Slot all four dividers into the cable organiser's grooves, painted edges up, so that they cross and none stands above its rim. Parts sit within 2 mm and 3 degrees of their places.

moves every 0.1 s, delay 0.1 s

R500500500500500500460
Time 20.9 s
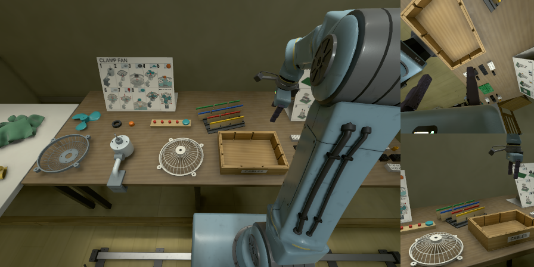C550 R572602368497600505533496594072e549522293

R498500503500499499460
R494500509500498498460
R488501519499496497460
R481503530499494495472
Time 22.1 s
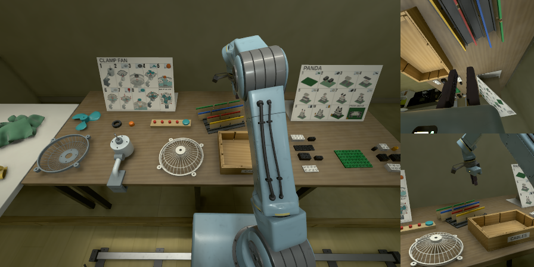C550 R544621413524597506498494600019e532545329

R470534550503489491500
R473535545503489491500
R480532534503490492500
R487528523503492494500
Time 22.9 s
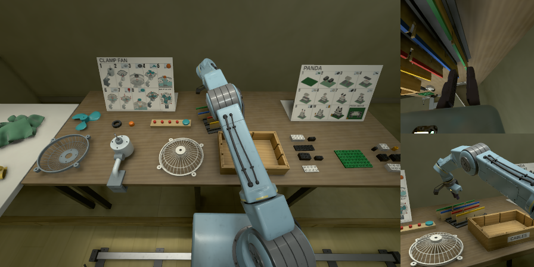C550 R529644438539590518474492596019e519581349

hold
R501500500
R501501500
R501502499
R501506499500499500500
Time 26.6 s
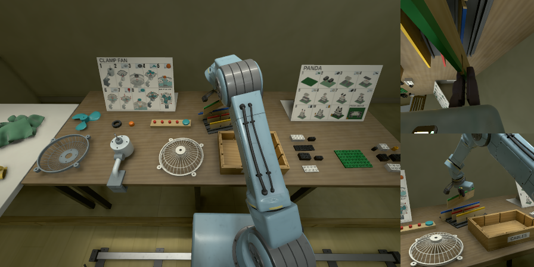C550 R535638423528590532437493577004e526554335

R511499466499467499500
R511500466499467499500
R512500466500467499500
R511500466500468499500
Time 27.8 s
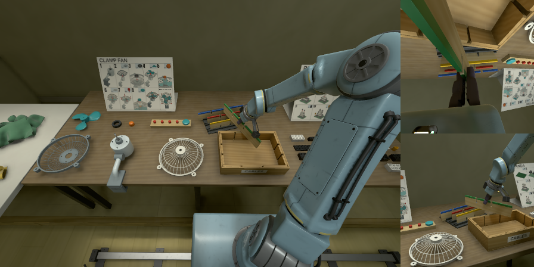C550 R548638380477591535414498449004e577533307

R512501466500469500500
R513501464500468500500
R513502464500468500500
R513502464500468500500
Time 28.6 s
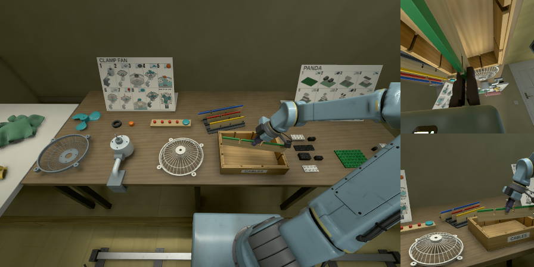C550 R558640350458591505488500401004e608543291

R502503494499494500500
hold
R500500500500500500500
hold
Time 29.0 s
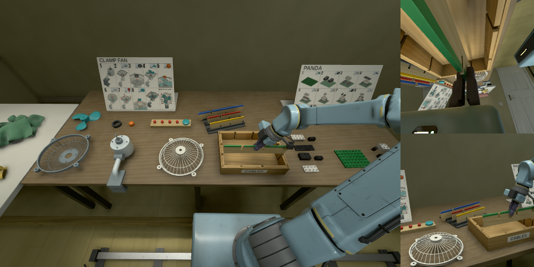C550 R559641347458591500499500400004e611545290

R500500500
R499502500
R498504500499500499500
R498505500
R498505501
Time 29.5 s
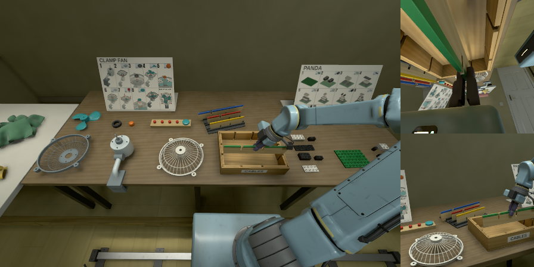C550 R559642347458591500499500400004e611545291

R500505500
R500505500
R500505500
R500506500
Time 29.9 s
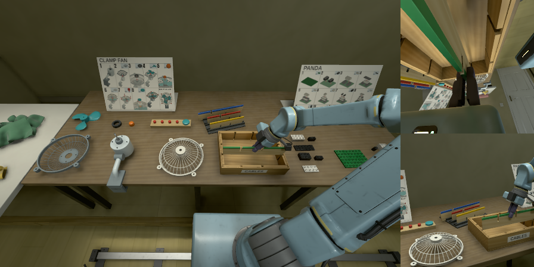C550 R558645347458591500499499400004e611546293

R500506500
R500505500
R500505500
R500505500
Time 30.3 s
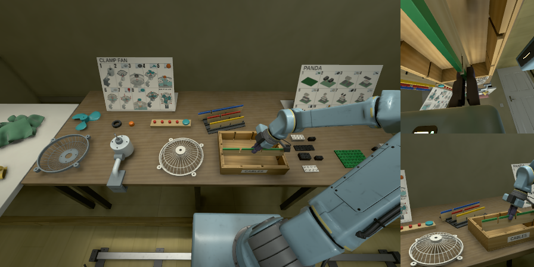C550 R558647347459591500499499400004e611547294

R500505500
R500505500
R500506500
R500506500
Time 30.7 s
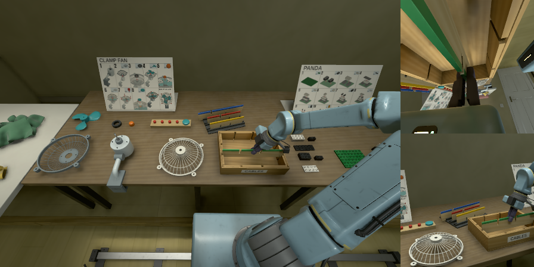C550 R558649347459591500499499400004e611548296

R500505500
R500505500
R500505500
R501505500
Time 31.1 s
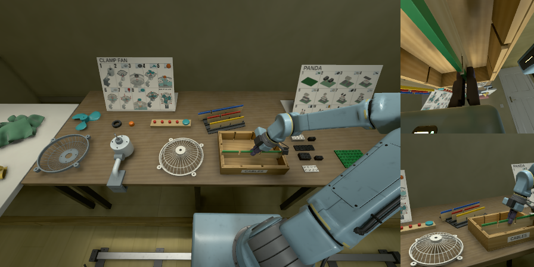C550 R558652347458591500499499400004e612549297

R500505500
R500506500
R500506500
R500505500
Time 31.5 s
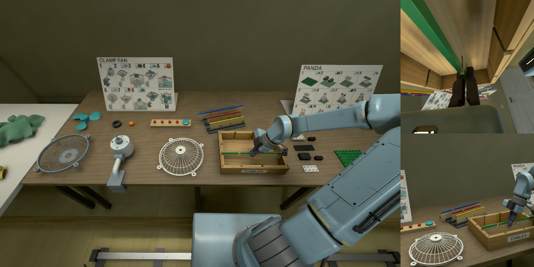C550 R558654347459591500499499400004e612550299

R500505500
R500505500
R500505500
R500505500
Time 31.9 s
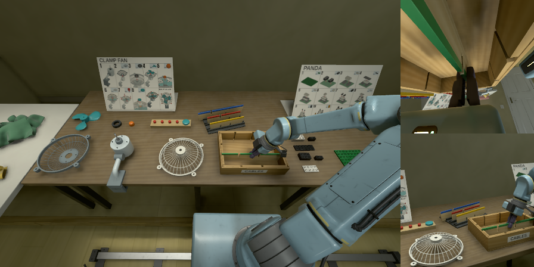C550 R558657347458591500499499400004e612552300

R500504500
R500502500
R500502500
hold
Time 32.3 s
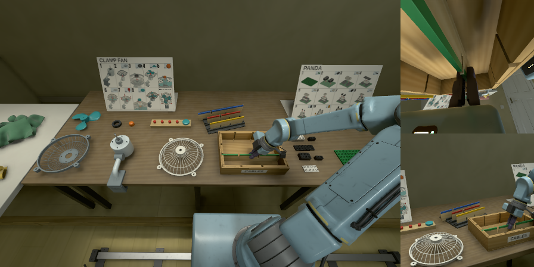C550 R558658347458591500499499400004e613552301

hold
R500500500
hold
hold
hold
R500500500500500500513
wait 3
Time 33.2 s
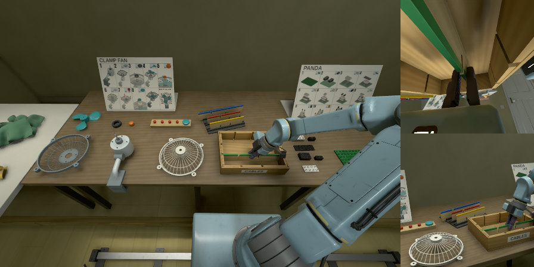C550 R558658347458591500499499400018e613552301

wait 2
R500499499
R500496498
R500485498
R499474499
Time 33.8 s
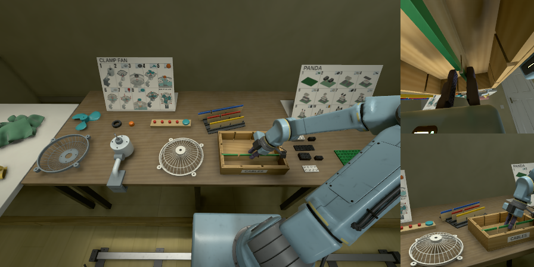C550 R558657346458591500499499400019e613552301

R498469505500499500500
R495469513500498500500
R490479525501496501500
R486489536502495501500
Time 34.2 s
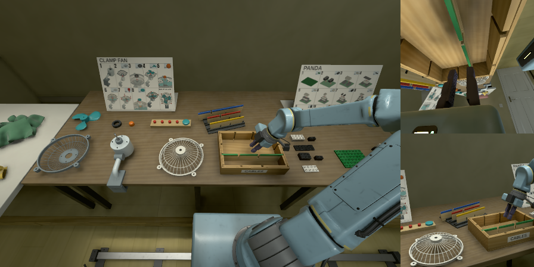C550 R557645349459591500500500400019e610546295

R482496547502494500500
R480499552502493500500
R479500555503493500500
R479500555503493501500
